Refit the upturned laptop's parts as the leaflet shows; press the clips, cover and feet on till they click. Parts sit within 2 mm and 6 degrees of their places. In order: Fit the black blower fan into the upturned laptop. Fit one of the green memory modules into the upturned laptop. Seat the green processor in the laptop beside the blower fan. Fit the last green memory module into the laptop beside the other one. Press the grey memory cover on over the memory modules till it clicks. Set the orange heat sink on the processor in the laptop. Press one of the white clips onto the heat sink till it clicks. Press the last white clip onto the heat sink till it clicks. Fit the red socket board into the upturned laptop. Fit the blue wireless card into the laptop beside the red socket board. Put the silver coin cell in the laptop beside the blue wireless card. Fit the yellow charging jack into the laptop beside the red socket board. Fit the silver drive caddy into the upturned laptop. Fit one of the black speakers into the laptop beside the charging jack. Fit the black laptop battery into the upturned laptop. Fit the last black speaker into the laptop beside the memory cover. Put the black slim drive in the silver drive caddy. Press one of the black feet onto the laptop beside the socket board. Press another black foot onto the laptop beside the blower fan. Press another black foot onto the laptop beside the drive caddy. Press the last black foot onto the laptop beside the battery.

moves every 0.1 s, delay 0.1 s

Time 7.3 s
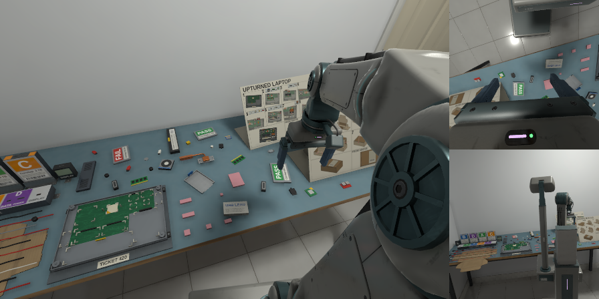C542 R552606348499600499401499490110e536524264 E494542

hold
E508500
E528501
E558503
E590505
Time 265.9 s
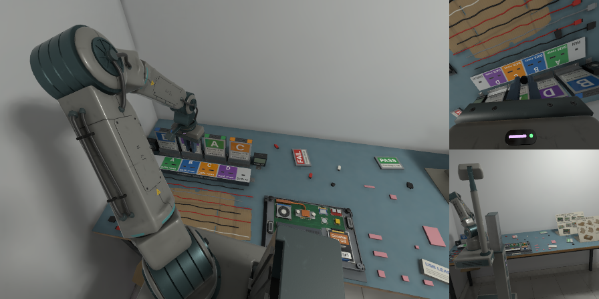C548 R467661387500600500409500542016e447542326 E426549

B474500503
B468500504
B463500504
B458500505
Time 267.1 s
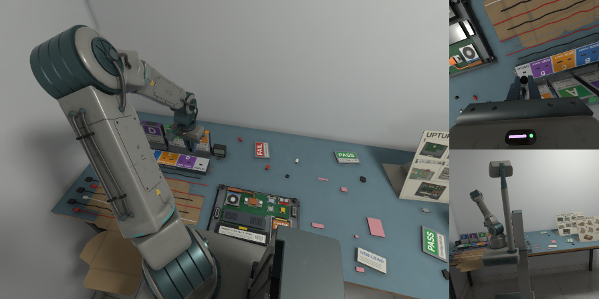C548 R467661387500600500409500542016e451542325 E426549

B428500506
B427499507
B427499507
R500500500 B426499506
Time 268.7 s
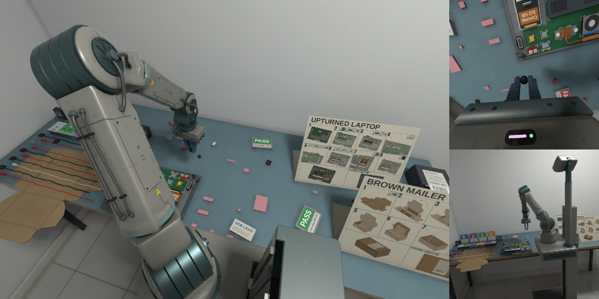C548 R467661387500600500409500542016e449542325 E426549

B465500504
B471500503
B477500502
B482500501
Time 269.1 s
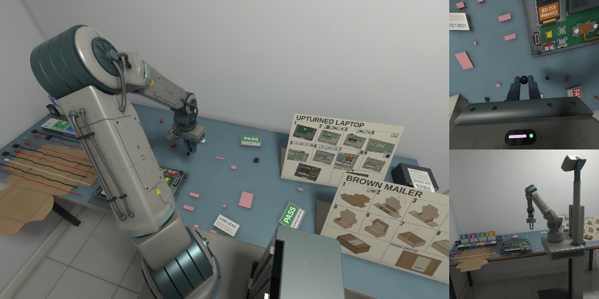C548 R467661387500600500409500542016e448542326 E426549

B488500501
B494500501
hold
hold
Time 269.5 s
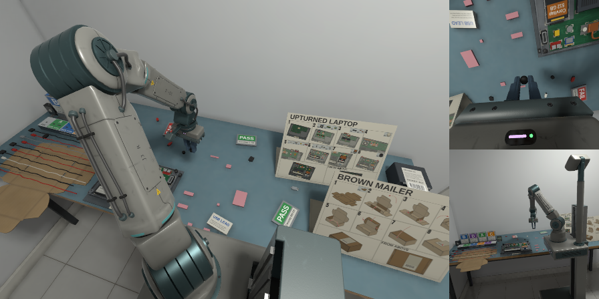C548 R467661387500600500409500542016e447542326 E426549

hold
hold
R494500492500495500500
R487500484500489500500
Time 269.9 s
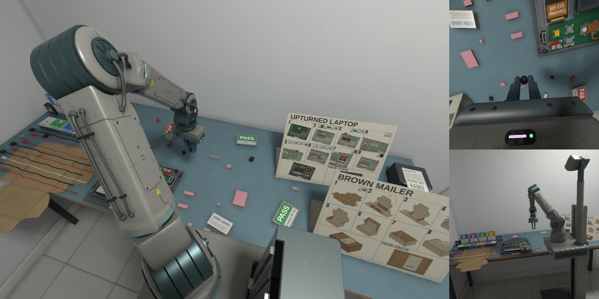C548 R467661387500600500409500542016e447542325 E426549

R480500474500479500500
R476500468500470500500
R474500467500465500500
R475499469500463500500
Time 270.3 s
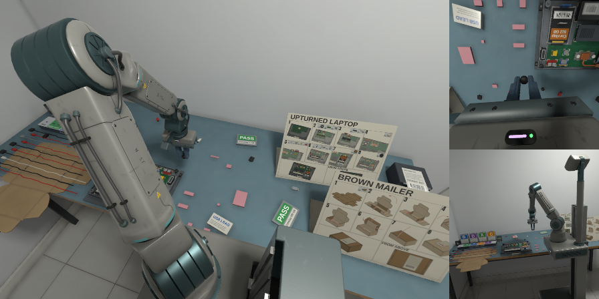C548 R458661375500600500400500507016e449536316 E426549

R476500470499463500500
R478501471499463500500
R478504472500463500500
R477508471500463500500
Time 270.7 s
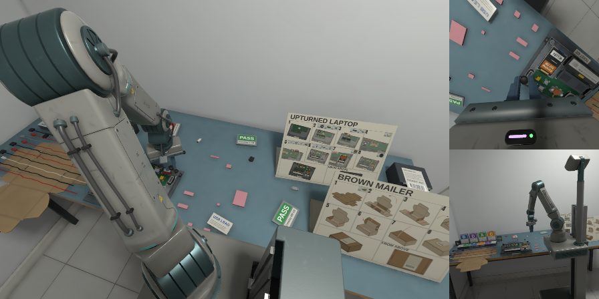C548 R448662362500600500412500452016e452532309 E426549

R476516469499463500500
R475525468499464500500
R476537470500469500500
R478547473500475500500
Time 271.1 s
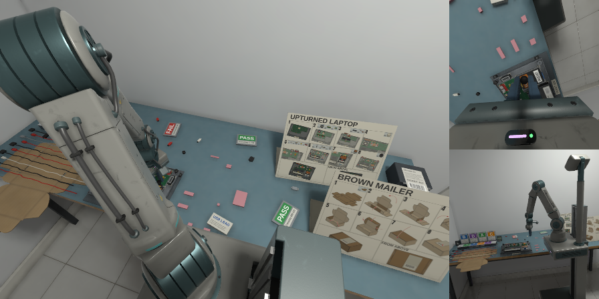C548 R438670349500600499450500413016e448534312 E426549

R483551479500483500500
R489549487500491500500
R495537494
R498523498500499501500
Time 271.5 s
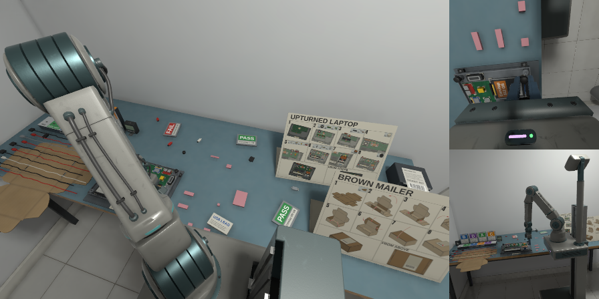C548 R432692340501600499470500404016e438547327 E426549

R500510499
hold
hold
hold
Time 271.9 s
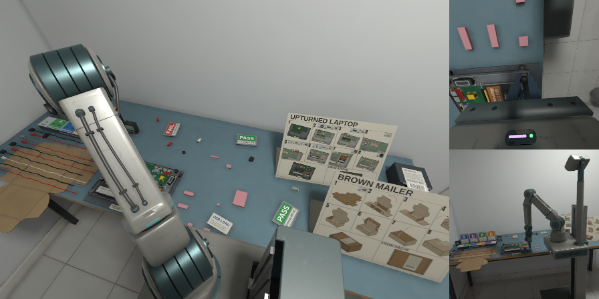C548 R431695340500600499471499404016e438549330 E426549

hold
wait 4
R500504501
R499508501
R499509501500501500500
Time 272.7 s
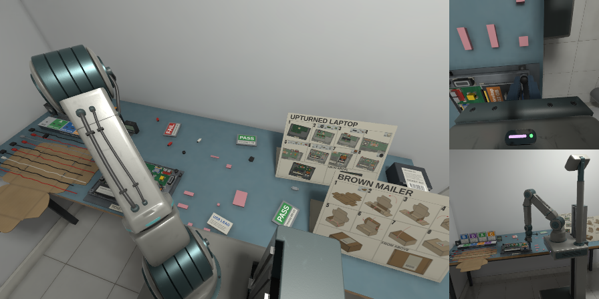C548 R431697340500600499471499404016e437551331 E426549

R499507500
R500505500
hold
hold
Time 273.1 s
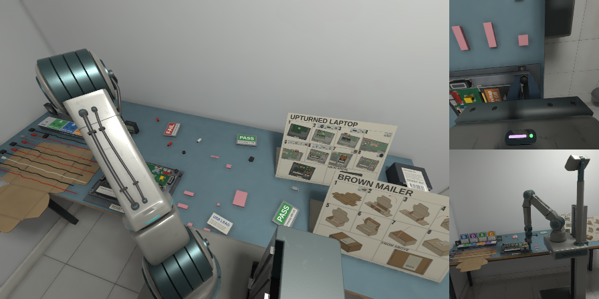C548 R431699341500600499470499405016e437552333 E426549

hold
R500505500
R500509500
R501510500
R501511500
R501511500
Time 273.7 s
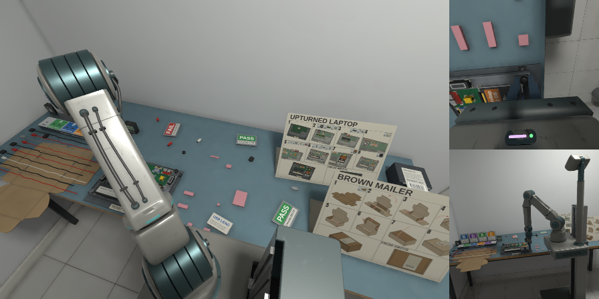C548 R431700341500600500470500405017e437553334 E426549

hold
hold
R501505500
R501502500
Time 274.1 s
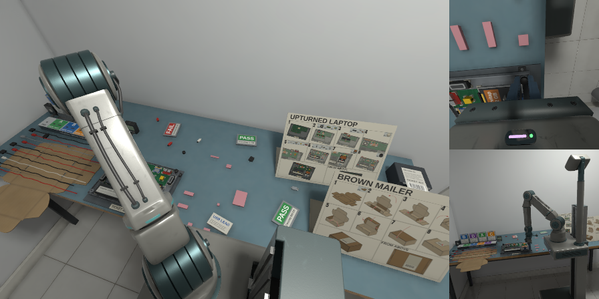C548 R431700341500600500470499405016e437553334 E426549

R501500500
R501499500
hold
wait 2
R501499500500500499510
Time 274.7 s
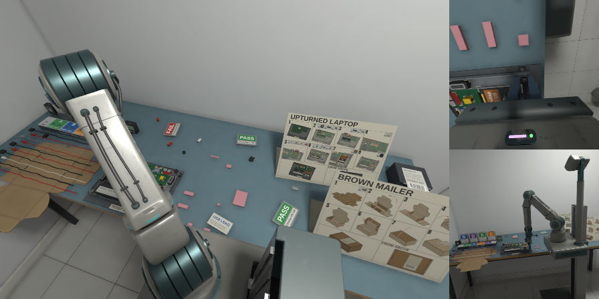C548 R431700340500600499470499405016e437553333 E426549

R501499500500500499506
R500499500
hold
hold
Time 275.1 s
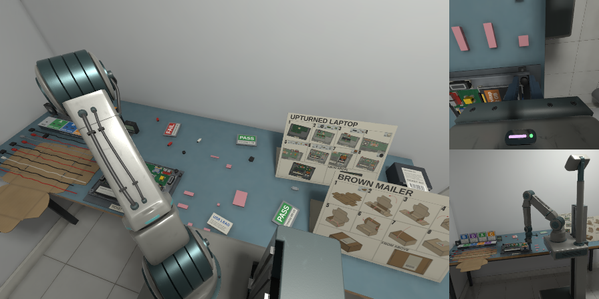C548 R431699340501600499470500405022e436553332 E426549

hold
R500493500
R500486501
R502487508
R504491519
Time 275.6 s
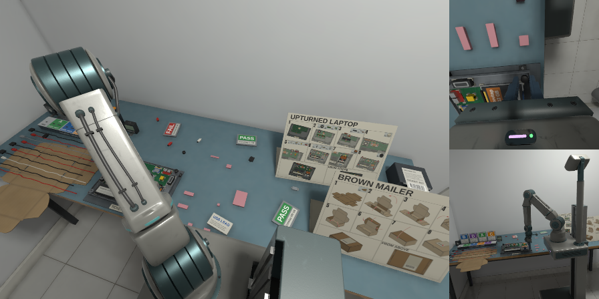C548 R431696341501600499470500405022e438549330 E426549

R508494535
R511495548500500500509
R513497557
R514498560e512511520
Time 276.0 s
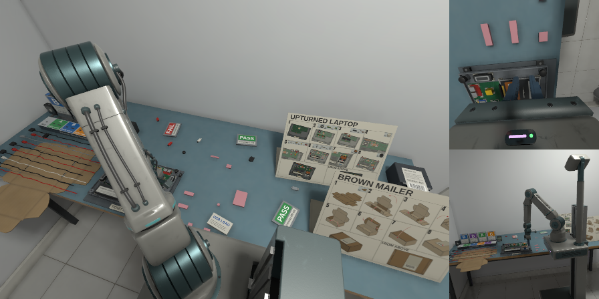C548 R435693358500600499470500405031e443551335 E426549

R514499561e511514521
R513499560e511517522
R513500561e511520523
R514502561e510523524
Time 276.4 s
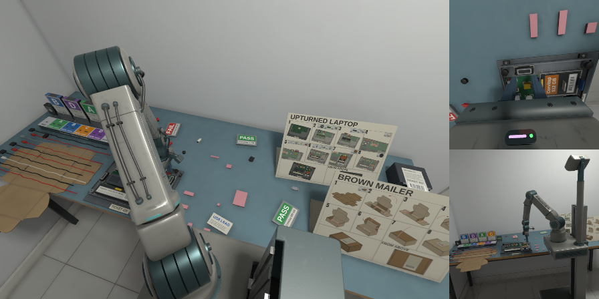C548 R441693388500600499470499405031e448558344 E426549

R513505560e510527526
R512507558e510530526
R511510553e509533524
R510512545e508533521
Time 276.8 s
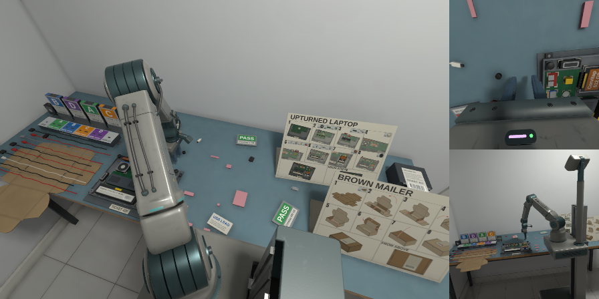C548 R446695410500600499470499405031e452571355 E426549

R507513530e505526515
R503512516e501517509
R501507506
R500502502
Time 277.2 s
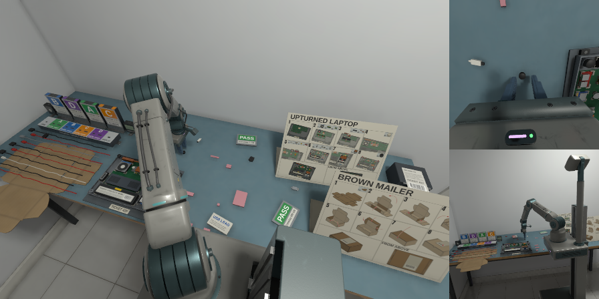C548 R448701421500600499470499405031e454579360 E426549

hold
hold
hold
hold
R499506500500499501500
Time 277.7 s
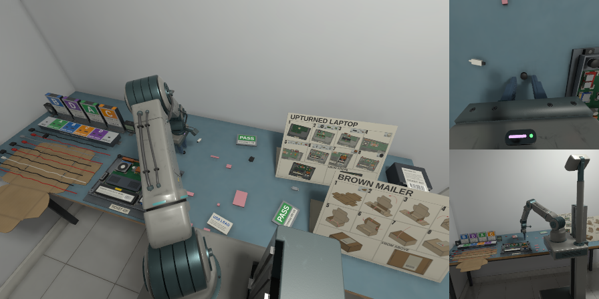C548 R448701422500600499470499405031e454579360 E426549

R499513501
R500515501
R499511500
R499506500
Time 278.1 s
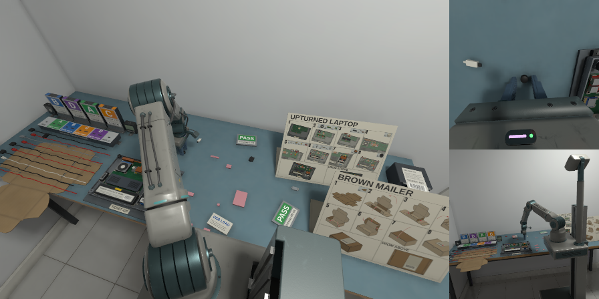C548 R448706422499600499471499404031e454583362 E426549

hold
hold
R500499499500500500469
hold
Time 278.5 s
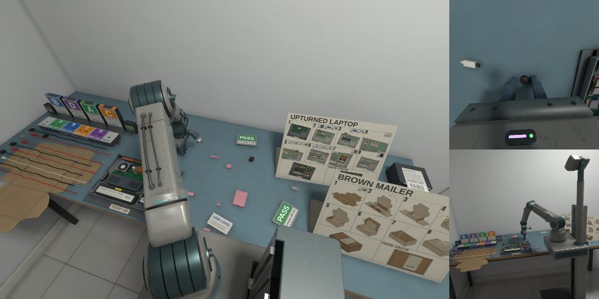C548 R448707422499600499471499404016e454584362 E426549

R500500500
hold
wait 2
R500491500
R499483499
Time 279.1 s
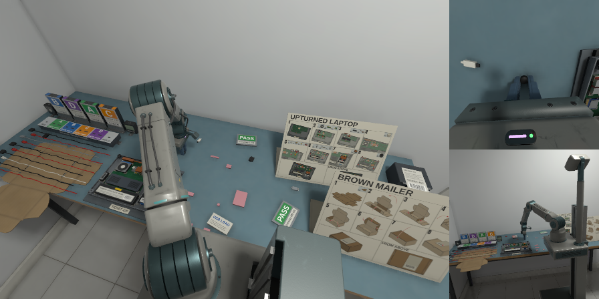C548 R448705422499600499471499404016e454583361 E426549

R492479494
R482481488
R468484479
R456487471
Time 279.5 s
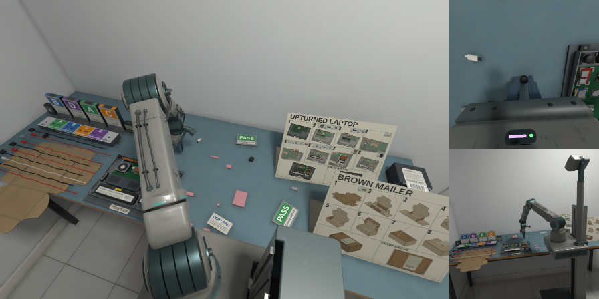C548 R442698418499600500471499404016e450575356 E426549

R450491467
R448493465
R448495466
R448497466
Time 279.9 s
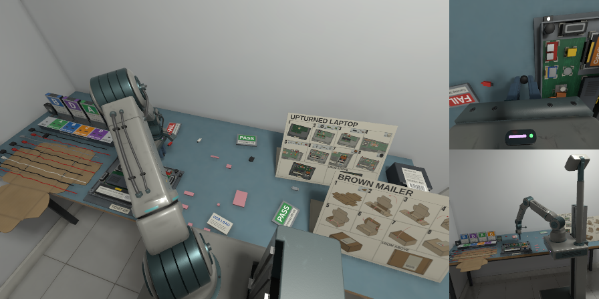C548 R421694404499600500471500404016e437569347 E426549

R447498466
R448499465
R448500465
R448500465
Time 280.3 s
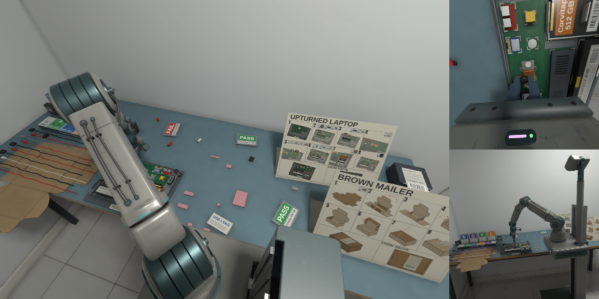C548 R398693389500600499471499404016e424568337 E426549

R448501466
R448501466
R448501466
R450501467e473510473
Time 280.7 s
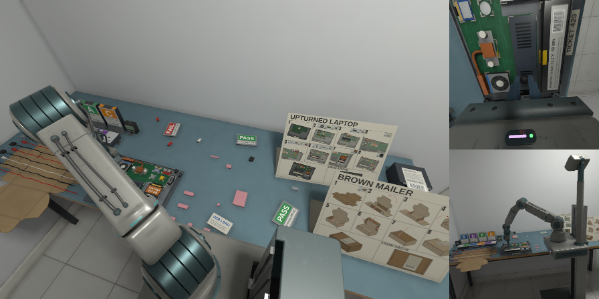C548 R376694374500600499471499404016e412571326 E426549

R459502472
R468502479
R481504488
R492506495
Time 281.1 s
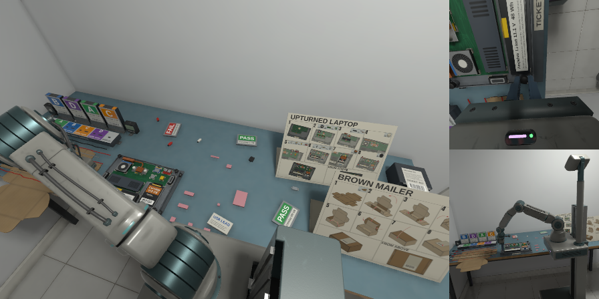C548 R359695363500600499471500404016e404575318 E426549

R497504498
hold
hold
hold
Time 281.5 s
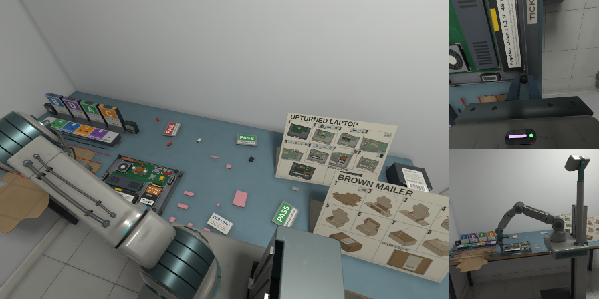C548 R358696362500600499471499404016e403576318 E426549

hold
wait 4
R500504502500501499500
R500508503
R500509502
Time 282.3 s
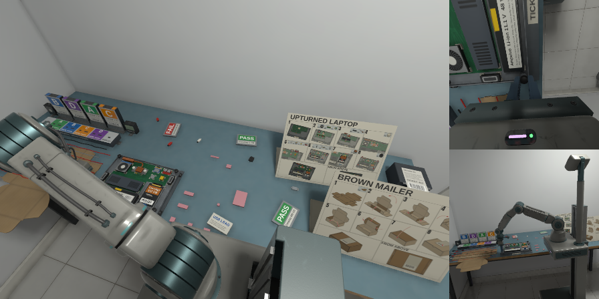C548 R358698363501600499470500405016e403578319 E426549

R500507501
R500504500
R500502500
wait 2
R500505500
R500508500
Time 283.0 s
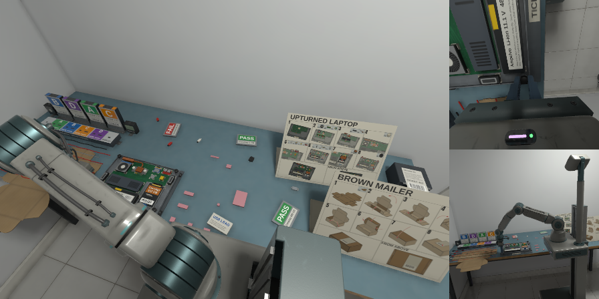C548 R358699363501600499470500405016e402579319 E426549

R500510500
R500511500
R500512500
hold
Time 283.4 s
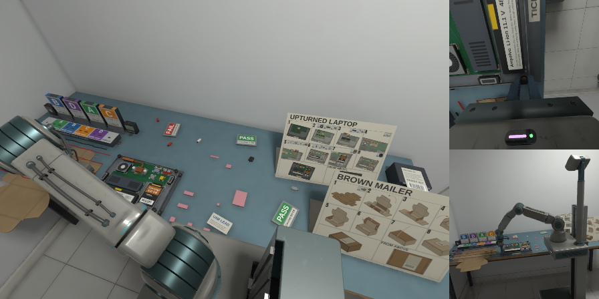C548 R357700363500600500470500405016e402579320 E426549

hold
hold
R500506500
R500502500
R500500500
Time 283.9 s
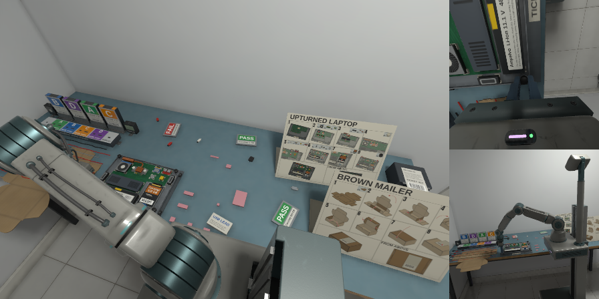C548 R358700363501600499470500405016e402579320 E426549

R500499500
R500498500
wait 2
R500500500
hold
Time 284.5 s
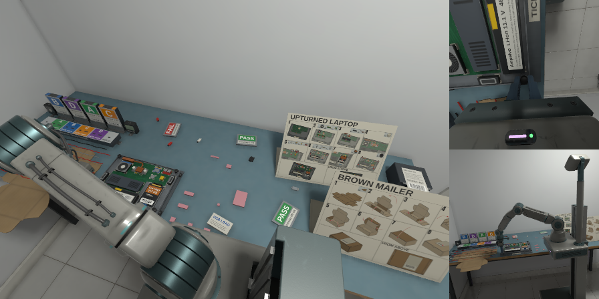C548 R358700363501600499470500405016e402579319 E426549

hold
hold
R500500500500500500510
R500500500500500500506
hold
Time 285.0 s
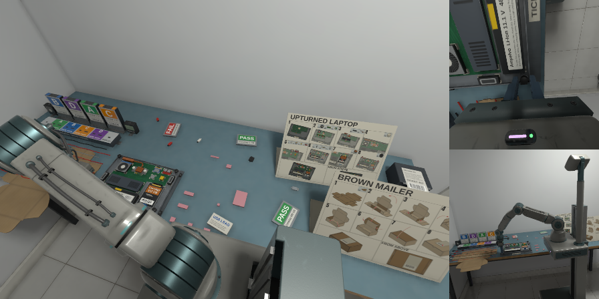C548 R358700363501600499470500405022e402579319 E426549

hold
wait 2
R500490499
R500478499
R502463500
